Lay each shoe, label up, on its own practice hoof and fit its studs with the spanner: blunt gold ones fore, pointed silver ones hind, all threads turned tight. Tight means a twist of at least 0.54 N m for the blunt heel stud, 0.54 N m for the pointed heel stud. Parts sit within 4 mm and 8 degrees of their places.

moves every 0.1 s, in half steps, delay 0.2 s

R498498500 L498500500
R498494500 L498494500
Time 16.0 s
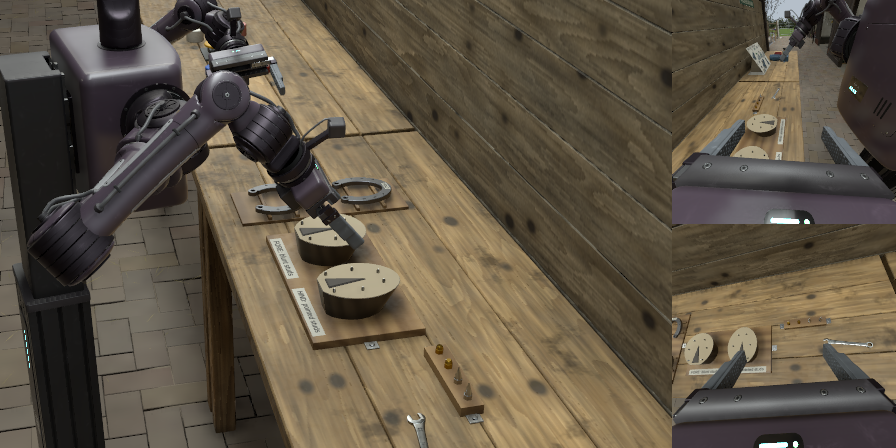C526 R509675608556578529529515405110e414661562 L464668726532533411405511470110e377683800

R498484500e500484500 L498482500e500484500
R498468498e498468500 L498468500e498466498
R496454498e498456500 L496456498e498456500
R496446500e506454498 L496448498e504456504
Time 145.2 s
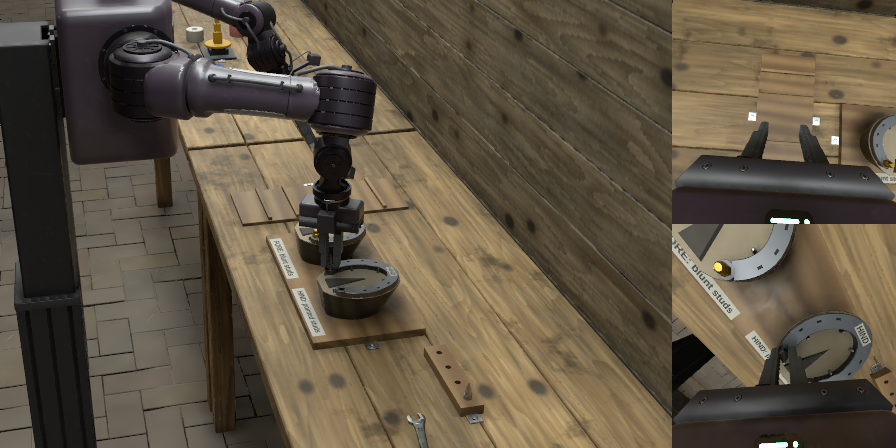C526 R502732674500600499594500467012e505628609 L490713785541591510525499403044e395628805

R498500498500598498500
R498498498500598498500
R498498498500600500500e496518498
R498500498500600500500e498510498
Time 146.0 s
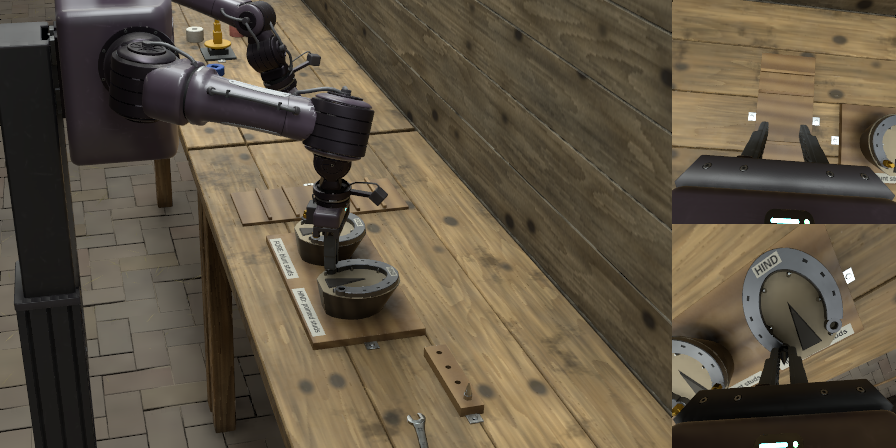C526 R503732674500600499471499404012e503635606 L490713785541591510525499403044e395628805

R498498498502592500500
R498498498500558500500
R498498498500520500500
hold
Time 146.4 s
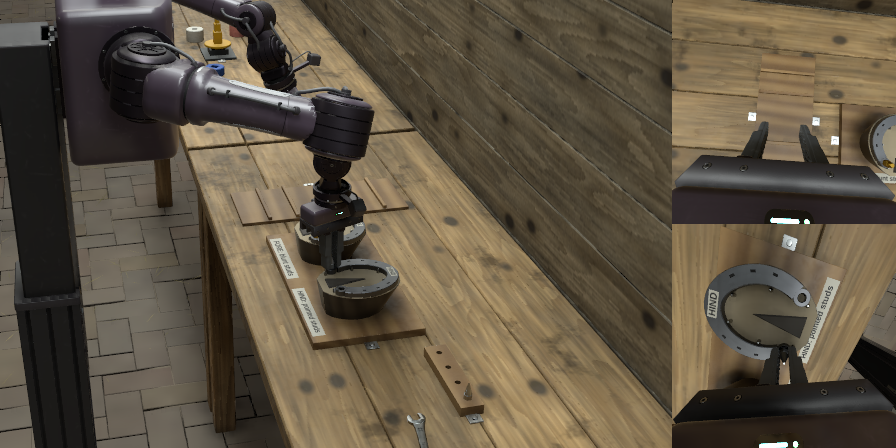C526 R503732674500600499415500448012e503636605 L490712785541591510525499403044e395627805

hold
R496498498500502500520
hold
hold
hold
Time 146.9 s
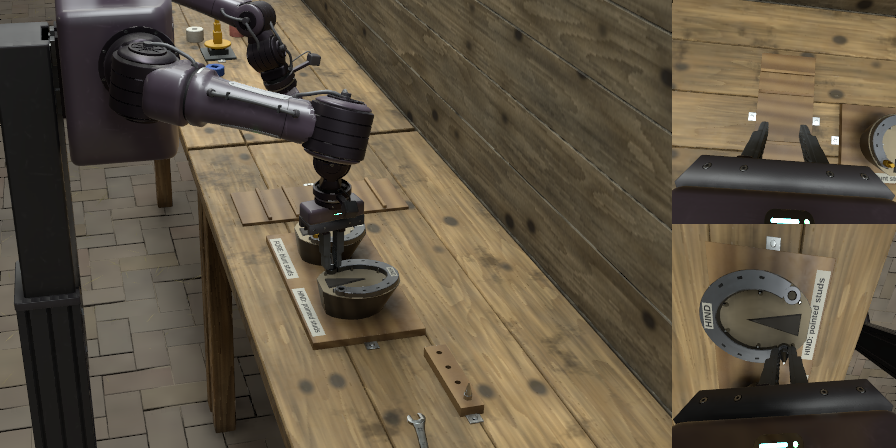C526 R503732674500600499410500456012e503636606 L490713785541591510525499403044e395627805

hold
R500500496
R500492496e502486504
R500478498e506464506
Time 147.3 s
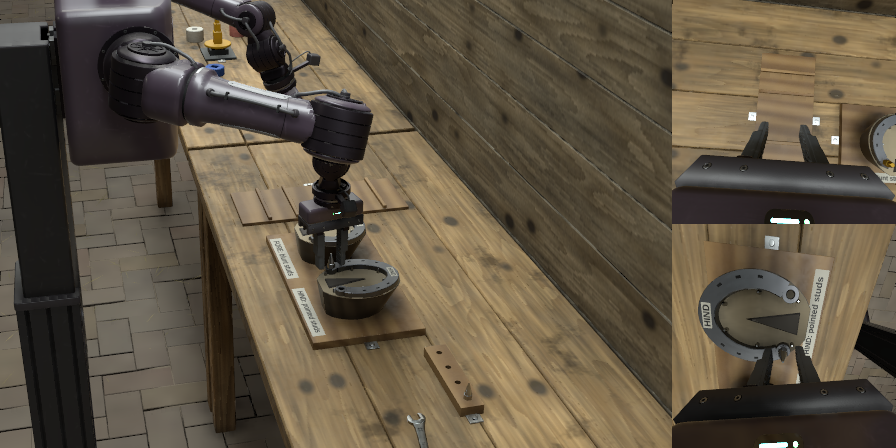C526 R502732674500600499410500456032e503636606 L490712785541591510525499403044e395627805

R500460498500498500500e506454504
R500446494500494500500e504448500
R509448481500486500500e499448484
R521466464500474500500e494460468
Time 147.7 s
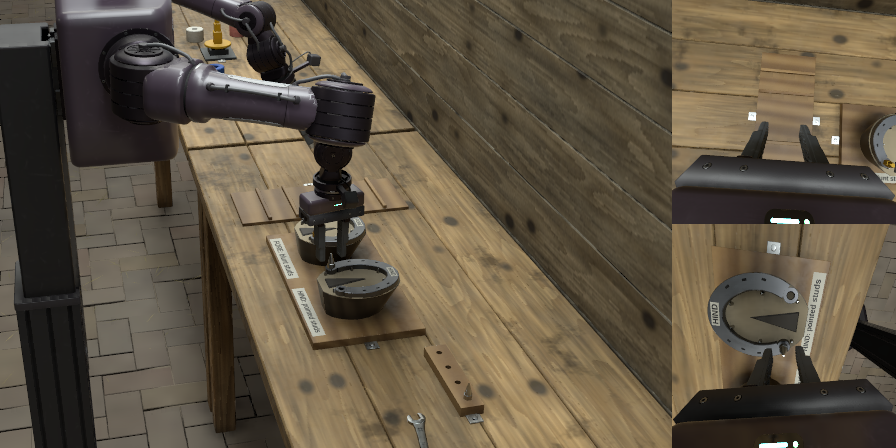C526 R502727674500600499410499456032e504630606 L490713785541591510525499403044e395628805

R536486445500464500500
R549500426500462500500
R558506418500464500500
R560506415500464500500
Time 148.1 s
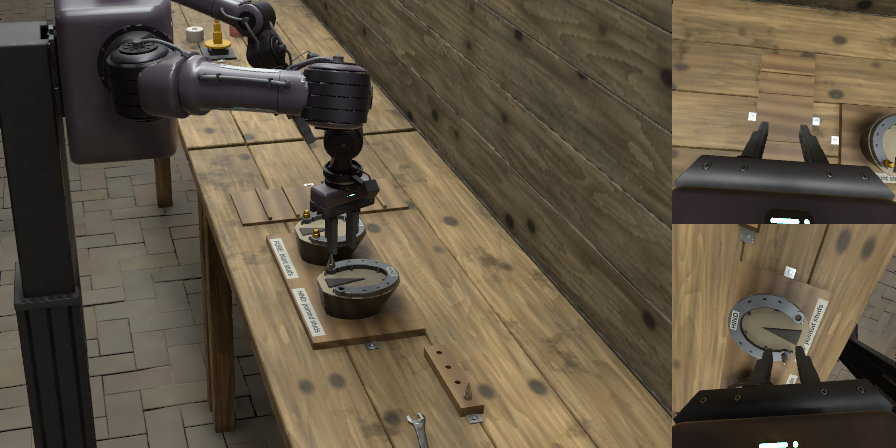C526 R509720665500600499422500437032e502621599 L490712785541590510525499403044e395627805

R558504414500462500500
R556504416500462500500
R558504416500462500500
R560506413500462500500
